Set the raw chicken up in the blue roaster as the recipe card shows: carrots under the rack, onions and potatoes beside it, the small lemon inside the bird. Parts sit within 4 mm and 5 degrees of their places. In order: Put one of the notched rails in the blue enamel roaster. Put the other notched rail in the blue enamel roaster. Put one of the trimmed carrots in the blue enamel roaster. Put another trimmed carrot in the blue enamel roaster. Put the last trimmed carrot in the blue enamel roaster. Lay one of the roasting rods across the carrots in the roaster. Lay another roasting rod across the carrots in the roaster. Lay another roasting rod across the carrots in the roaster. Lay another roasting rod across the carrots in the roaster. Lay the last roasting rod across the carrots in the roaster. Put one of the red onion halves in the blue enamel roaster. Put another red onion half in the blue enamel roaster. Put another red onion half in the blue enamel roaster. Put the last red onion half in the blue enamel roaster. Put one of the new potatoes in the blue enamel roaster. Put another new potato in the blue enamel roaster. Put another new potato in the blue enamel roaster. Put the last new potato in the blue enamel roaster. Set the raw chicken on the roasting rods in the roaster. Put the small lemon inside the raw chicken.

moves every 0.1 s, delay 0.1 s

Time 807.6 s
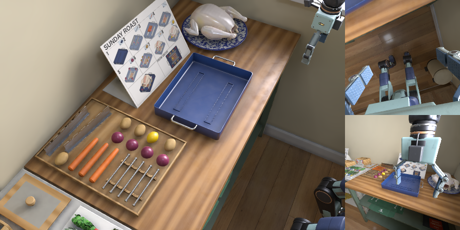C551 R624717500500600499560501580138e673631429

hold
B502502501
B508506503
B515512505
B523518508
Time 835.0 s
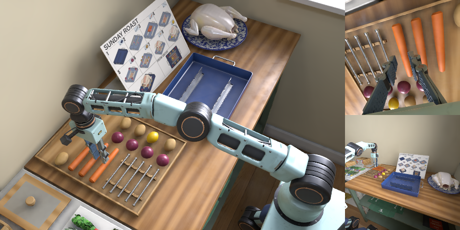C551 R432763418510599494414511550028e512693403

hold
R500509500
R501519500
R502526500
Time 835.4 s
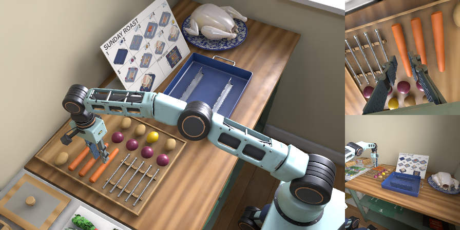C551 R432764418509599494414511550029e512693404

R501525500
R500519500
R500512500
R500505500
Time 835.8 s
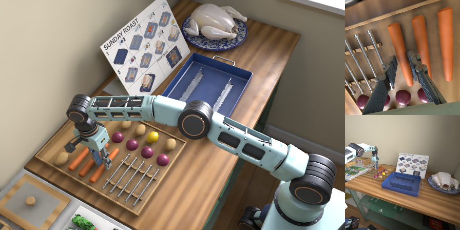C551 R433775418510599494414511550028e512695406

hold
hold
R500500500500500500488
hold
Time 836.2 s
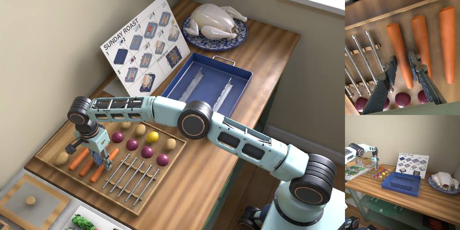C551 R433776418509599494414511550028e512695406

hold
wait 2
R500500500500500500495
hold
hold
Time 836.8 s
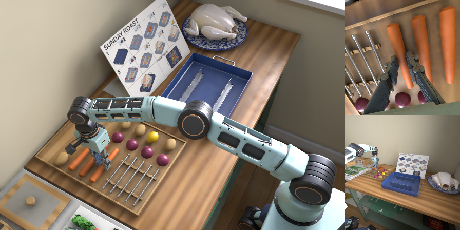C551 R433776418509599494414511550020e512695406

R500493500
R502484501
R509473507
R519469515
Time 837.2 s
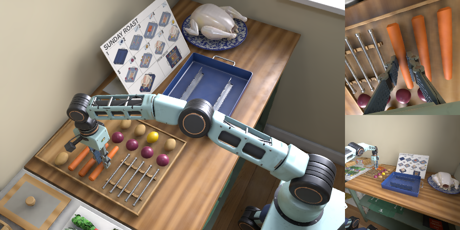C551 R434771419509599494414511550020e513693406

R529475524e526466524
R537485530499499499500
R540493532
R540497532499500498500
